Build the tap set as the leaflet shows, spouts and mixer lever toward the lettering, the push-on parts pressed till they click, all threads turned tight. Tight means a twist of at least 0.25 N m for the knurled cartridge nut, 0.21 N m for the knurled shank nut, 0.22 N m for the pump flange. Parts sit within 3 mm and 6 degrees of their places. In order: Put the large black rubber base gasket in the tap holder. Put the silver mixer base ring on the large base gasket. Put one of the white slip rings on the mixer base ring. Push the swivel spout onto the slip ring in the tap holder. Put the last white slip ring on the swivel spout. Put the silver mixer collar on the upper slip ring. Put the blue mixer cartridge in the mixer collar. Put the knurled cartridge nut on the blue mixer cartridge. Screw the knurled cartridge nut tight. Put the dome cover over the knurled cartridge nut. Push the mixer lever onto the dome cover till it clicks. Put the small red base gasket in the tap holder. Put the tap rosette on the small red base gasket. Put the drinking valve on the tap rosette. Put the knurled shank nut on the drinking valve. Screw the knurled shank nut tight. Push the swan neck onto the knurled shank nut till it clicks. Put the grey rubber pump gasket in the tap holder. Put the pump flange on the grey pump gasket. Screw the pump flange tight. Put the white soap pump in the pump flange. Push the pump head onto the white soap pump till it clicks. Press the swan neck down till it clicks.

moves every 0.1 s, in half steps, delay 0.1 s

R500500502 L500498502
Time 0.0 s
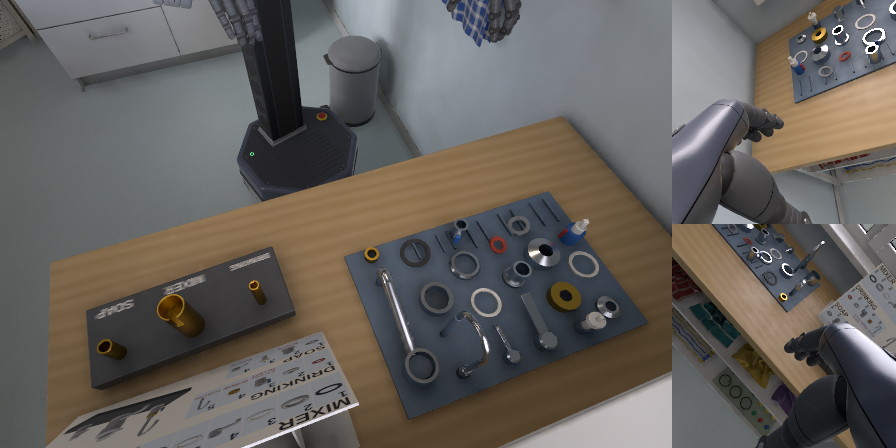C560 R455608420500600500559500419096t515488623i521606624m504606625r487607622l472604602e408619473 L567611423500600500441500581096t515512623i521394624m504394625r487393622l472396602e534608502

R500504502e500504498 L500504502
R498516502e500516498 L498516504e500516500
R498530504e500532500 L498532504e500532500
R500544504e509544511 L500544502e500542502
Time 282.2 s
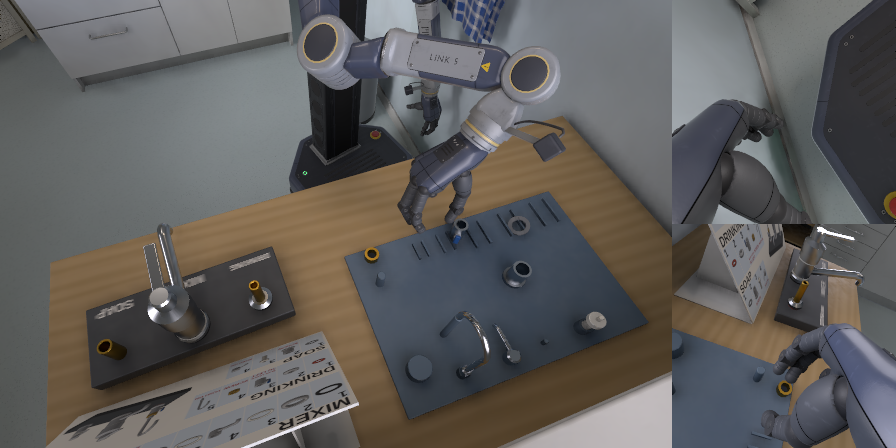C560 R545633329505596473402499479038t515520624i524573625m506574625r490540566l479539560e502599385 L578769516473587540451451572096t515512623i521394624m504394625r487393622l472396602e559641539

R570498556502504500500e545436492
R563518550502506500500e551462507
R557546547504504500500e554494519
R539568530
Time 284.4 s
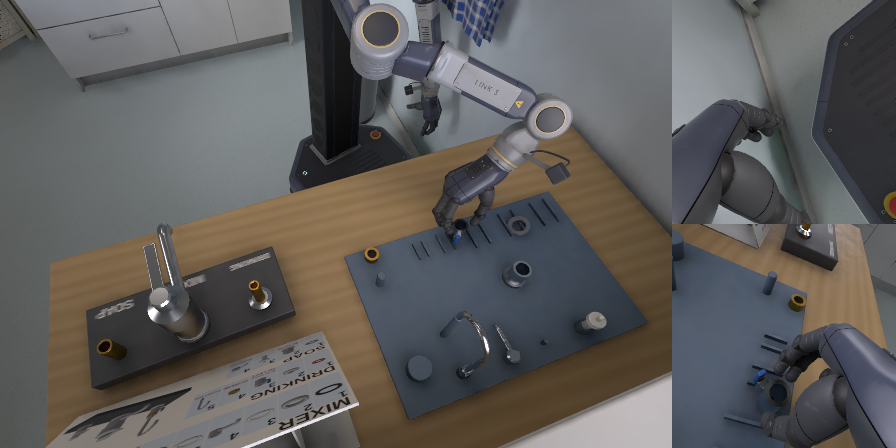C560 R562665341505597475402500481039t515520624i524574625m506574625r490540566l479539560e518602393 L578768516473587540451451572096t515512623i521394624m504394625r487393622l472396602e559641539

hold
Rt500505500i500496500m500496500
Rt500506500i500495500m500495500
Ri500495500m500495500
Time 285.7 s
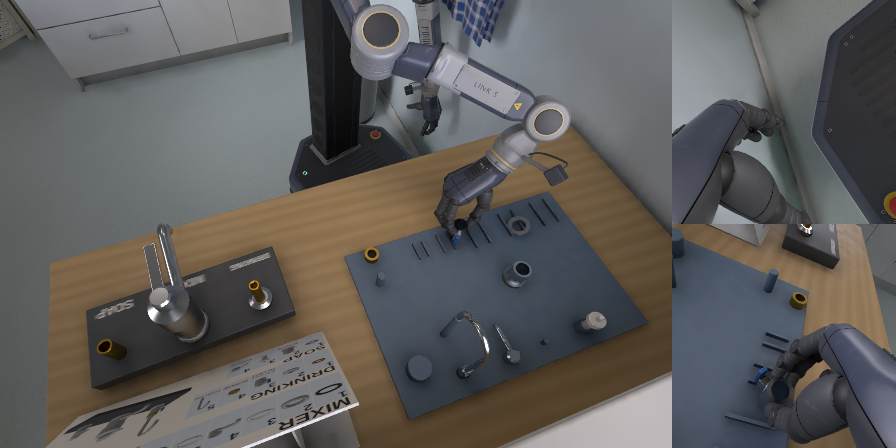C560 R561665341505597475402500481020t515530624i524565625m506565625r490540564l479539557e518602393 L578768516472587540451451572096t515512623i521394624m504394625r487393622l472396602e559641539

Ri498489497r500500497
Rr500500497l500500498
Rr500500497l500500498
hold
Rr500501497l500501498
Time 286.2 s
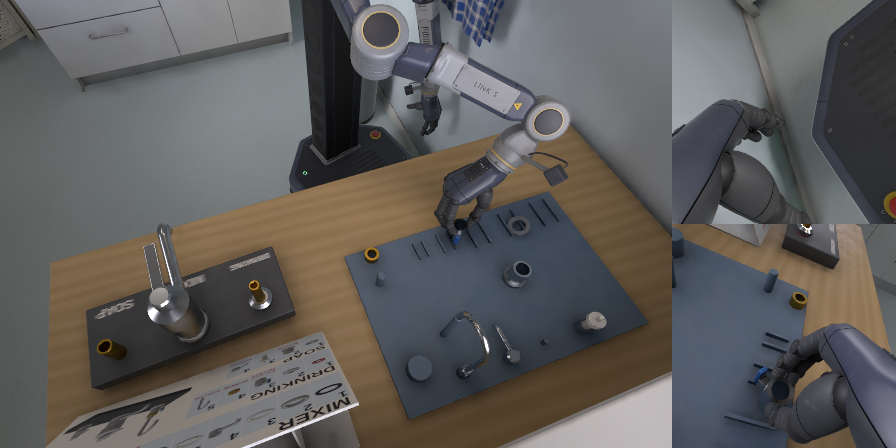C560 R561665341505597475402500481020t515530624i524565625m507564625r490540559l479540554e518602393 L578768516473587540451451572096t515512623i521394624m504394625r487393622l472396602e559641539

hold
hold
R498478500r500501499l500501498
R498454500e493478485
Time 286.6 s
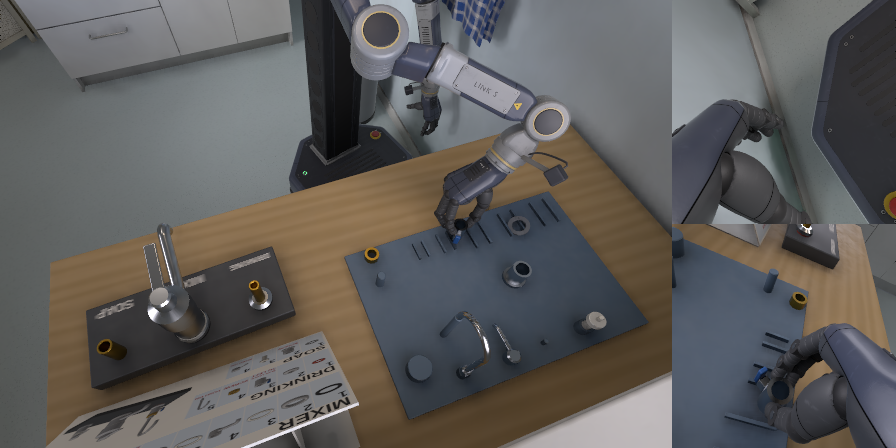C560 R561664341505597475402500481020t515530624i524565625m507564625r490541557l478541552e517602392 L578769516472587540451451572096t515512623i521394624m504394625r487393622l472396602e559641539

R498438502
R498432502r499501499
R500440502
R498456502
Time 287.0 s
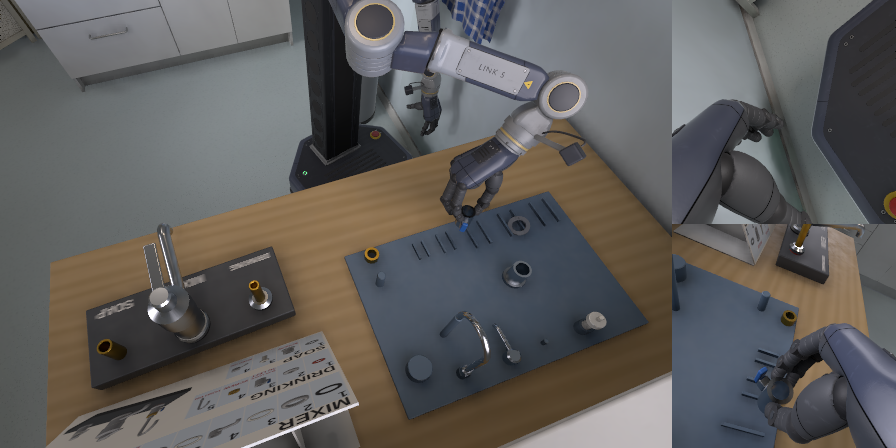C560 R562650341505597475402500481020t515530624i524565625m507564625r490542556l478542551e515596389 L578768516473587540451451572096t515512623i521394624m504394625r487393622l472396602e559641539

R498478502
hold
hold
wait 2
B500497500
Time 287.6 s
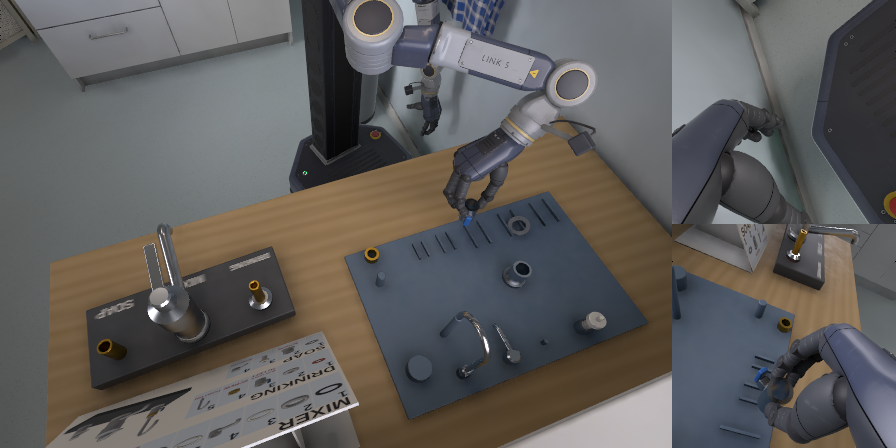C560 R562647341505597475402500481020t515530624i524565625m507564625r490542556l478542551e515595388 L578768516473587540451451572096t515512623i521394624m504394625r487393622l472396602e559641539

B499488500
R496498500 B498476500
B498464500
B497454500
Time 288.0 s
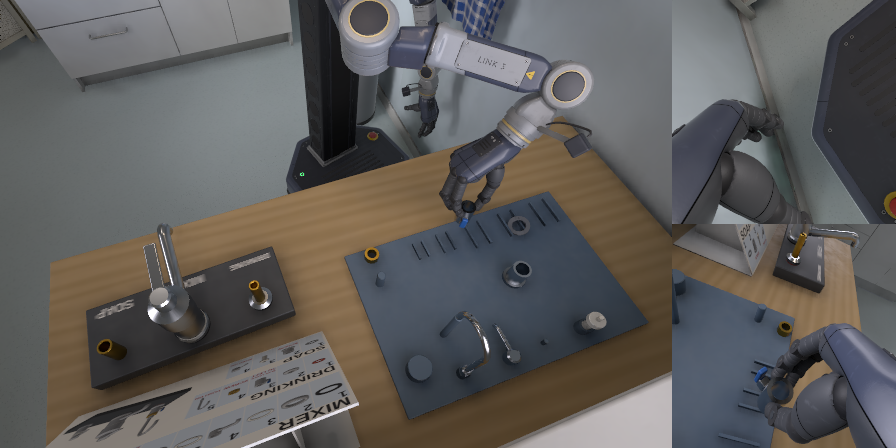C560 R556647338504597474402499481020t515530624i524564625m507564625r490542556l478542551e506595383 L572769513472587540451451572096t515512623i521394624m504394625r487393622l472396602e550641534

B497446500
B496441500
B496439500
B496439500
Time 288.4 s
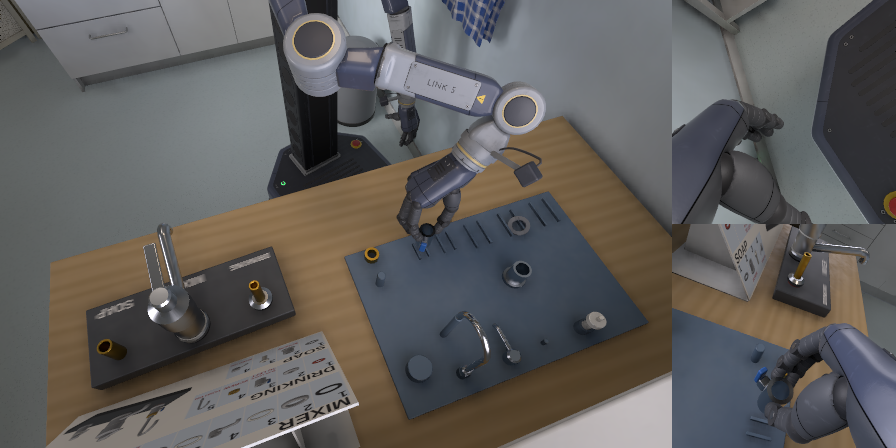C560 R534647325505597475402500481020t515530624i524564625m507564625r490542556l478542551e484595370 L550768500472587540451451572096t515512623i521394624m504394625r487393622l472396602e528641521

B497441500
B497446500
B497454500
B498464500
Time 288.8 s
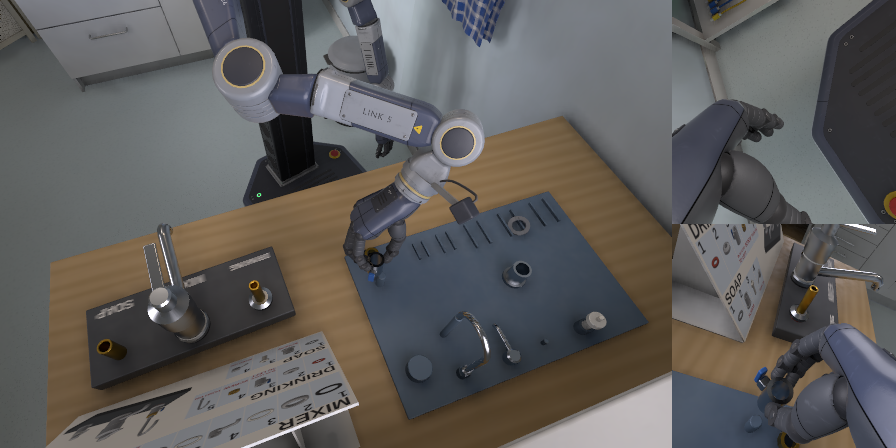C560 R510648310505597475402500481020t515530624i524564625m507564625r490542556l478542551e464595358 L526768485473587541451451572096t515512623i521394624m504394625r487393622l472396602e507641509

B498475500
B499488500
hold
hold
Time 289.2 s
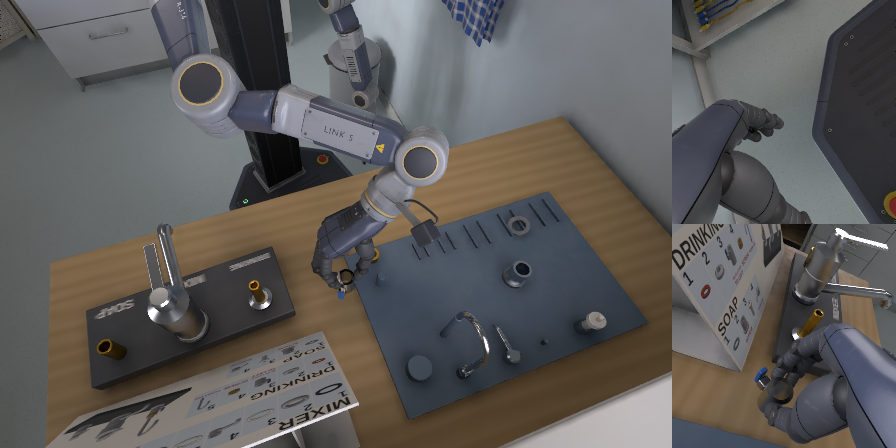C560 R504647307505597475402500481020t515530624i524564625m507564625r490542556l478542551e458595354 L520768482473587540451451572096t515512623i521394624m504394625r487393622l472396602e502641505

hold
hold
hold
hold
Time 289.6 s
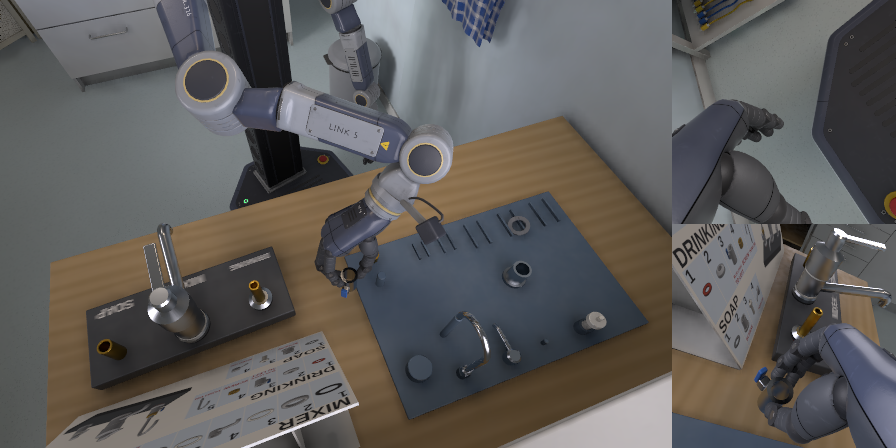C560 R505647308505597475402500481020t515530624i524564625m507564625r490542556l478542551e458595354 L521769482472587540451451572096t515512623i521394624m504394625r487393622l472396602e502641505

hold
R500498502
hold
hold
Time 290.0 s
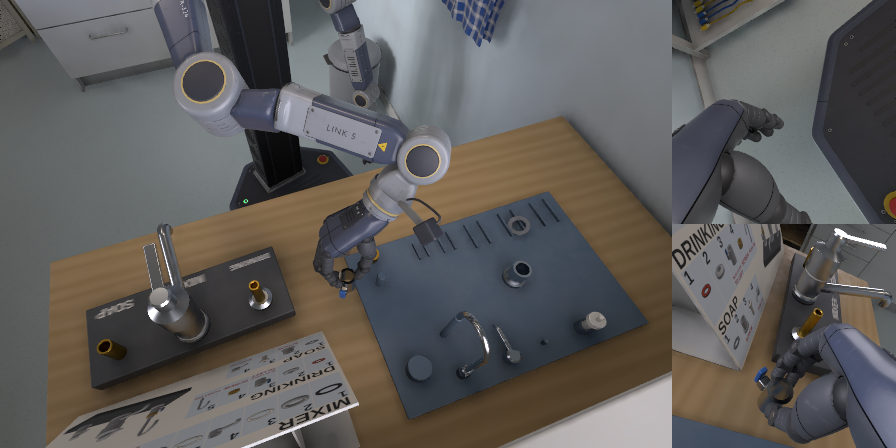C560 R505647307505597475402500481020t515530624i524564625m507564625r490542556l478542551e458595354 L521769482472587540451451572096t515512623i521394624m504394625r487393622l472396602e502641505

R492494501500490500500
R482490500500474500500
R470486497500456500500
R460480498500442500500
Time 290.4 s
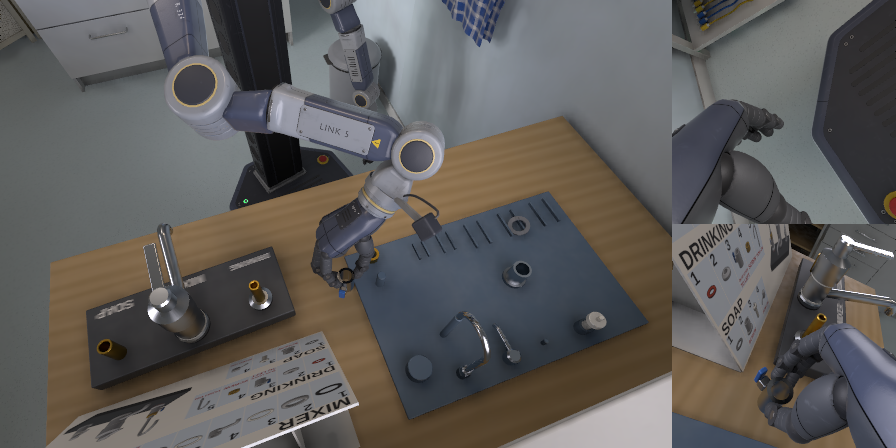C560 R502646307508597475405500467020t515530624i524564625m507564625r490542556l478542551e448597351 L521769482472587540451451572096t515512623i521394624m504394625r487393622l472396602e502641506

R456478498500434500500e383498477
R455478496500432500500e380490485
R455476496500430500500e381488495
R458476498500430500500e380488507
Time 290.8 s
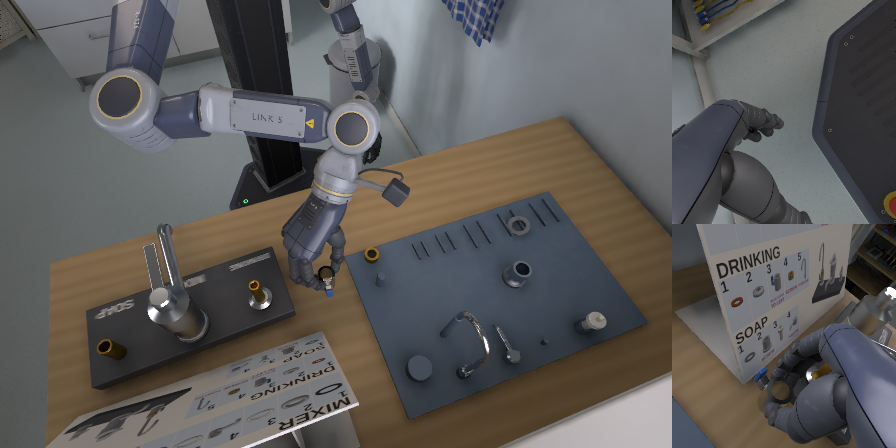C560 R493642306519597483433500426020t515530624i524564625m507564625r490542556l478542551e421595348 L521768482472587540451451572096t515512623i521394624m504394625r487393622l472396602e502641506

R458476498500430500500e383486517
R457476496500432500500t503520494m499491497r500501500e386484527
R457476496500432500500e397484534
R459476496502430500500e405482539
